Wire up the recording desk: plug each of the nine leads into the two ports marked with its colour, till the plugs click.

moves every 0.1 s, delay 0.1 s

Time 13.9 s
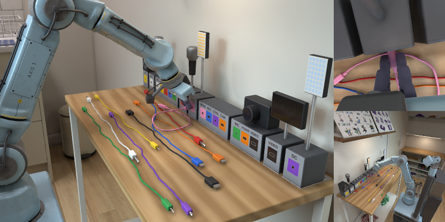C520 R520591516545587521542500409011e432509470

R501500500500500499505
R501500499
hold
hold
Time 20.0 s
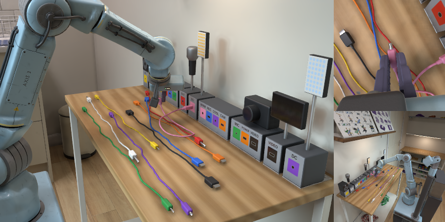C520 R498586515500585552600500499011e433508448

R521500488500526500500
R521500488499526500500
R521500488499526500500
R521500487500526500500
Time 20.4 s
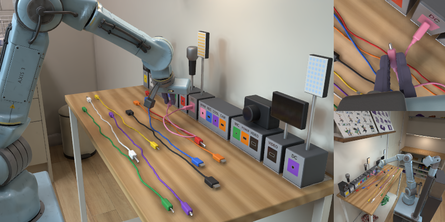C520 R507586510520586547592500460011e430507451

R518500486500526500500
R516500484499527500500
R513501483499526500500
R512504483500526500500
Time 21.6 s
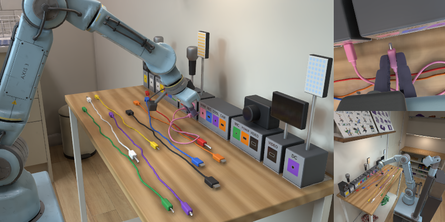C520 R522591499546586521543499410011e431507461

R501501501499500504500
R503502501497500507500
R504502501496500508500
R503501501497500507500
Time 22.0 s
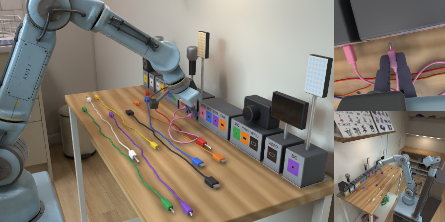C520 R523591499539590518543500410011e434509462

R505500502498500504500
R508501503
R510501505
R512501505
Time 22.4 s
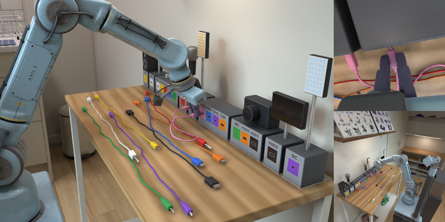C520 R526591501535592516543500410011e438511463

R514502506500500500500
R516504507
R515504506
R514504505
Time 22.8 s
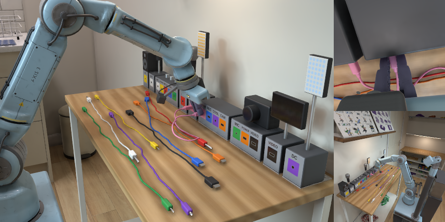C520 R527591502532593515542500409011e441512465

R507502502
R501501500
R500500499
hold
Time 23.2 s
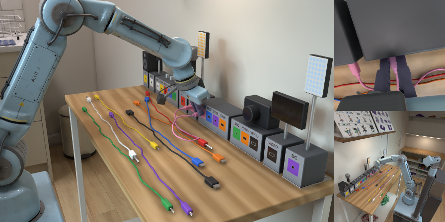C520 R527591501535592516543500410011e439511464

hold
R500500500500500500510
R500500500500500500505
hold
hold
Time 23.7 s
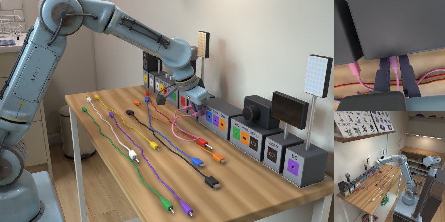C520 R527591502535592516543500410016e439511464

R498496499
R495489498
R495486490500504499511
R498489478501512499500
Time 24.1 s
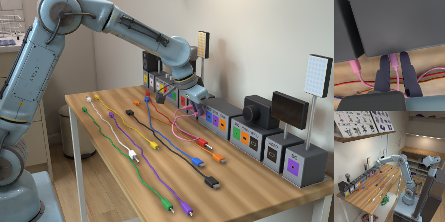C520 R526588501535592516542500409016e436510463

R501494466501520499500
R503496455500525498500
R503498449500527498500
R502499448500527498500
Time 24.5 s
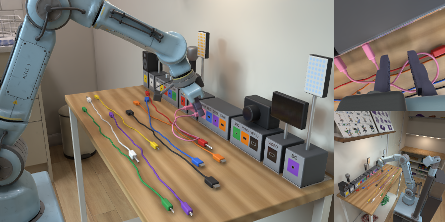C520 R527586484541591505512500401027e431508461

R502501448500527498500
R502500447500528498500
R502500446499528498500
R501500447499528498500
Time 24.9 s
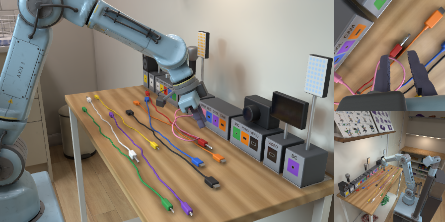C520 R528585461542590488472500404027e431507461

R501501447499528498500
R501500447498528498500
R501502447498528499500
R501505447498528499500
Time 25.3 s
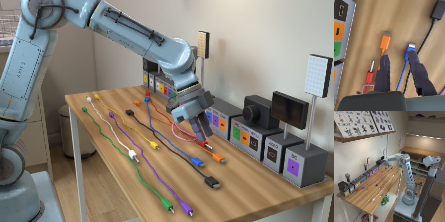C520 R529586439536588469435500424027e435509461

R500510451498526499500
R500515461498523499500
R500513475499516499500
R500507490
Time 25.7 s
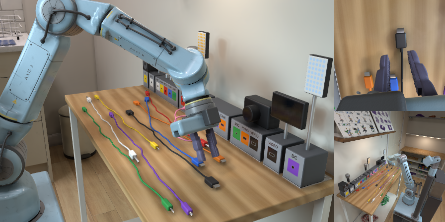C520 R529590419524587456412500452027e444514461

hold
R500500500
hold
R501506498
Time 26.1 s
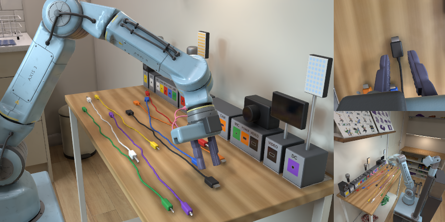C520 R529591418523587456411500454027e444514461

R503518495
R504523494
R502518497
R500509499500500500473
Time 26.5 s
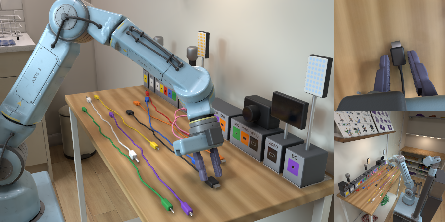C520 R530599416523587456411500454027e449516461

hold
R500501500
hold
hold
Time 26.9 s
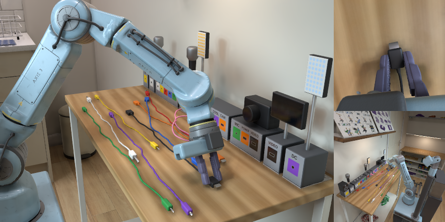C520 R530600416523587456411500454020e449517461

hold
R500495501
R499487502
R502478499500496500500
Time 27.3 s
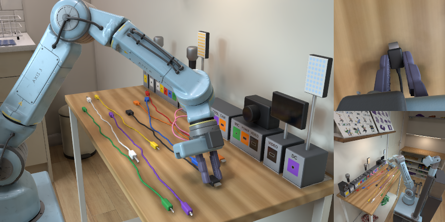C520 R530597416523587456411500454020e448516461

R508471493500488500500
R515466487500481500500
R521463483500476500500
R526462482500473500500
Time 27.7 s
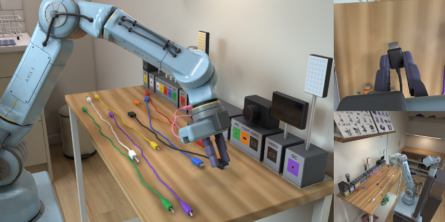C520 R536583412533587463426499433020e444513453

R527463484500472499500
R528467494500471499500
R527476509500472500500
R522490524500472500500
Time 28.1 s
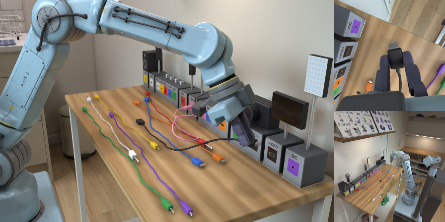C520 R548570410545587480459500409020e446515443

R511507534500472499500
R502519540500472499500
R497524540500473500500
R494526540500472500500
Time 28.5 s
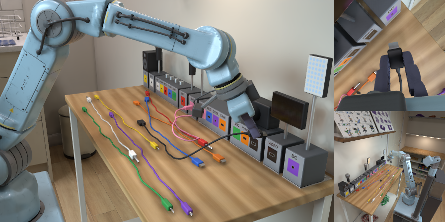C520 R550576426550587500500500400020e445514440

R492527537500472500500
R492527535500474500500
R493526532500477500500
R497521524500484500500
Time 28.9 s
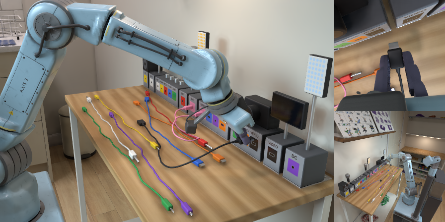C520 R547587441546587518538500407020e445515436

R504513513500493500500
R508507506
hold
hold
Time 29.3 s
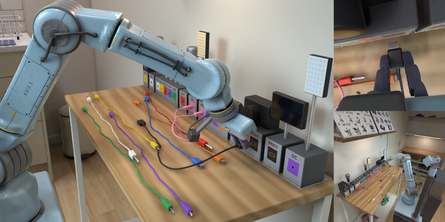C520 R549591445545587521543500410020e448517435

hold
hold
R502502500
R504503500
R504502501
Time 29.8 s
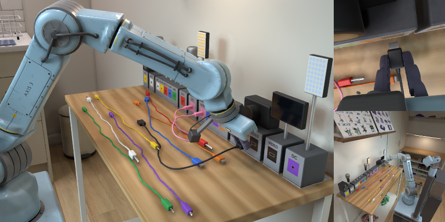C520 R549592444545587521543500410020e449518435

R504500501
R504500502
R505500503
R508500504
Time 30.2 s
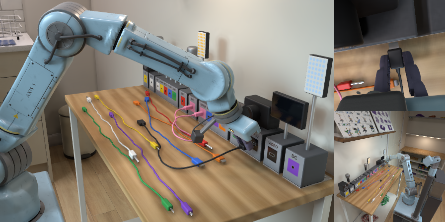C520 R551592445545587521543500410020e451518436

R511502505
R515503506
R517504507
R514504506
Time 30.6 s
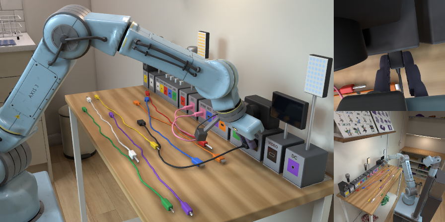C520 R553592446544588521542500409020e453520437

hold
R508502503
R503501500
R501500500
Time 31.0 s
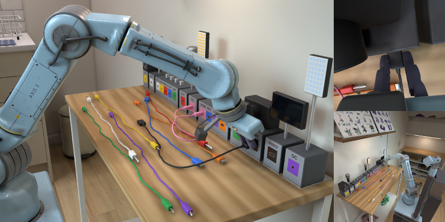C520 R553592446544587521542500409019e452520437

hold
hold
R501500501500499499510
R501500500500499499505
R501500500
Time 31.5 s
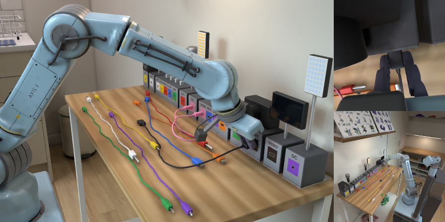C520 R553592446545587521543500410023e452519436

hold
R500499499500500500500
R497493498
R492486499500499500500
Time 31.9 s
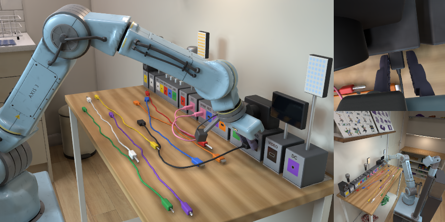C520 R553591446545587521543500410025e452519436

R484485508500492500500
R476489519500484500500
R466493528500478500500
R458496535500474500500e477488494
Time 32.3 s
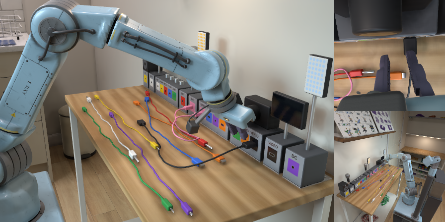C520 R542586453540587530561500421025e444514435

R457499537500473500500
R455500537499472501500
R455500537499472501500
R456501536500472501500
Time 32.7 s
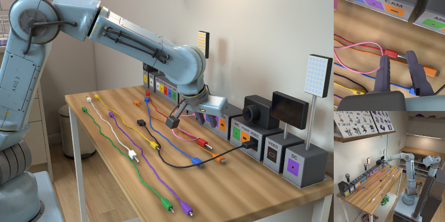C520 R523585469524587543587499451025e435510435

R455501536500472501500
R454501536500472501500
R454500536500472501500
R456501534500472501500
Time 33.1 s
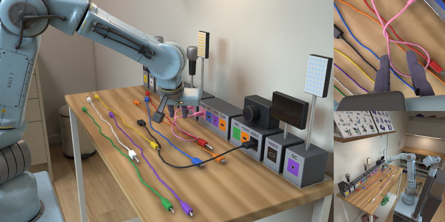C520 R503585484505587549600500491025e429507437

R455503535500472501500
R457507533500473501500
R463511528500476500500
R471514521500480500500e507503499
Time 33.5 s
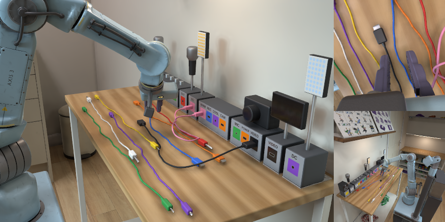C520 R485588498485587546595500530025e427506440

R484510511500489500500
R495504504
hold
hold
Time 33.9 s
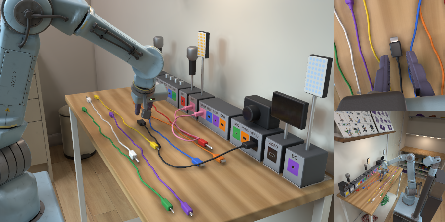C520 R481590501481587545592500540025e429507440

R498511504501500501500
R496521507502499502500
R498520505
R499513501501500500475
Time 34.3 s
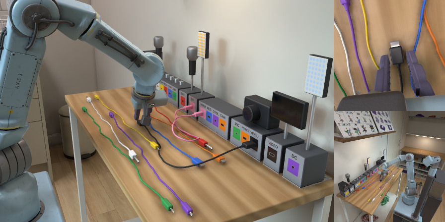C520 R480597503479586546591501540025e434509439

R500506500
hold
hold
R500501500
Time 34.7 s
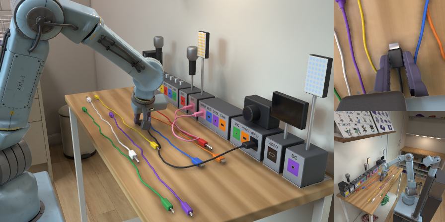C520 R480598503479586547592500540020e435509438

hold
R500499500
R501492499
R503484496500501500500
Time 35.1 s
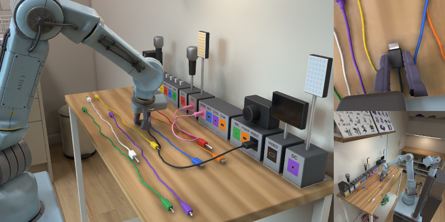C520 R480597502479586546592500540019e434509438

R512476487500508500500
R524473476500516500500
R535478465500522500500
R542487459500526500500
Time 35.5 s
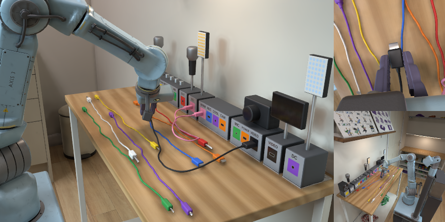C520 R490587493490586550598500520019e427507438

R545494455500527500500
R546498453499528500500
R545500454499527500500
R545500454500528499500
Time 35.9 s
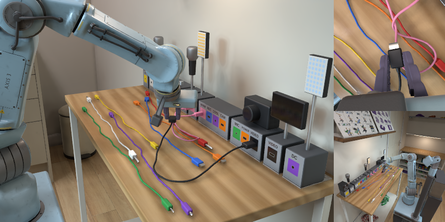C520 R509585473510587549598501479019e430508433

R545500454500528499500
R545500453500528499500
R545500454500527500500
R545500453499527500500
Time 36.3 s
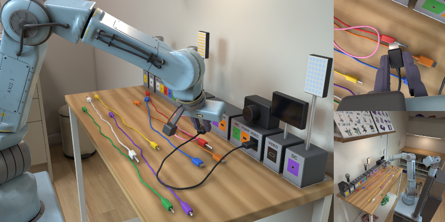C520 R529586453529586541581501441019e437512429

R545503452499528500500
R544505454500528499500
R540507458500524499500
R534509466499519500500
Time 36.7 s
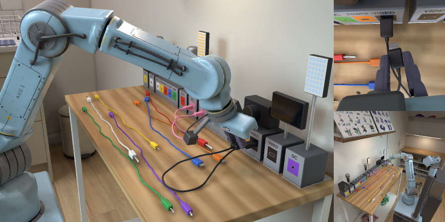C520 R548588433542587527552501415019e447518427

R525509481499512500500
R516507498
R507503504
R502502502
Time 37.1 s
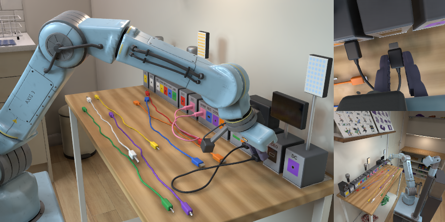C520 R555591429545587521543500410019e453523428

hold
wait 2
R503501502500501500500
R506501503
R508501504500501500500
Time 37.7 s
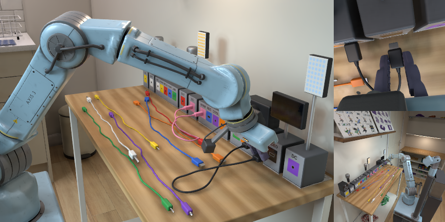C520 R556591429545587521542500409019e455523428

R509500503
R510501504
R511502505
R515503507
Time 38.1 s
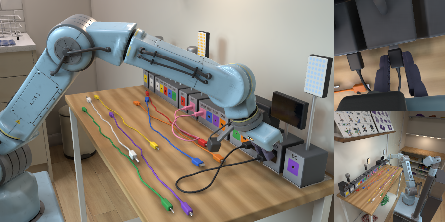C520 R559591431545587520541500409019e457525429

R517504507
R514504506
hold
R508502503
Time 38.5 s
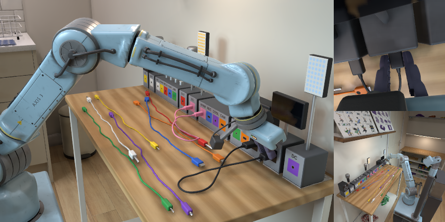C520 R560591431543588520541500409019e459526430

R502501500
R501500500
hold
hold
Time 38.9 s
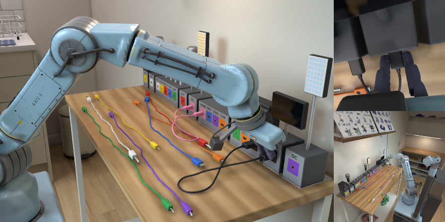C520 R560591431545587520541500409019e458525429

R501500500500499499510
R501500500500499499505
hold
hold
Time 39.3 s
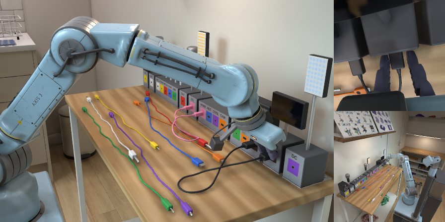C520 R560591431545587521542500409025e458525429

R498496499
R495490498
R489486505500498500500
R483489519500494500500
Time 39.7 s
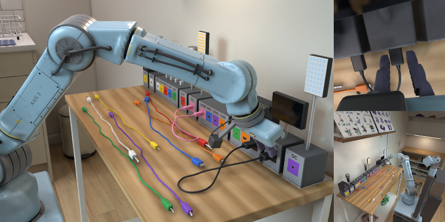C520 R558588432545587521543500410025e455523430

R478493535500490500500
R473496547500488501500
R470498555500486501500
R469500556500486500500
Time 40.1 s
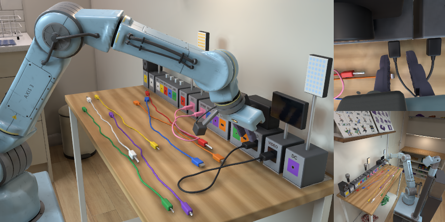C520 R547585451540587529558500418025e447516435

R469501554500486500500
R469500554500486501500
R469500555499485501500
R468500554499485500500
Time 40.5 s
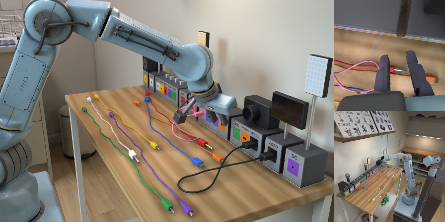C520 R533585474533587536574500432025e440512441

R468500553500486500500
R467500554500486501500
R467501552500486501500
R466500553500486500500
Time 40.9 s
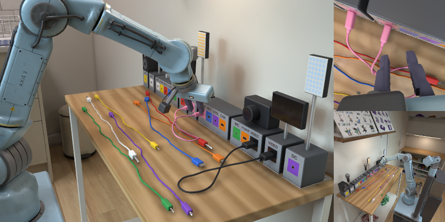C520 R518585497524587542586500450025e435509447

R466500552500486500500
R466500553500486501500
R467500551500486500500
R467500552500486500500e503501512
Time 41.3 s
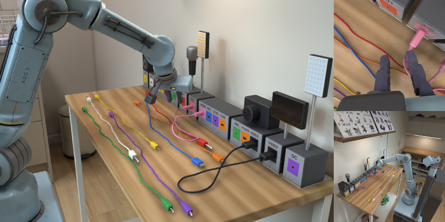C520 R503585520515588546595500469025e433508454

R467500553500486500500
R468500553500486500500
R468501552500486500500
R468504553500486501500
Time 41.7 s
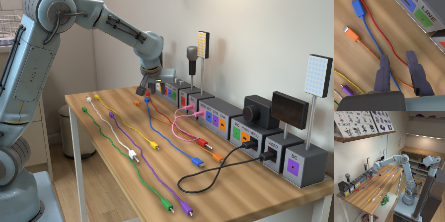C520 R489585543505588548599500490025e436509461

R474507550500487500500
R483512543500489500500
R491511529500492500500
R497506512
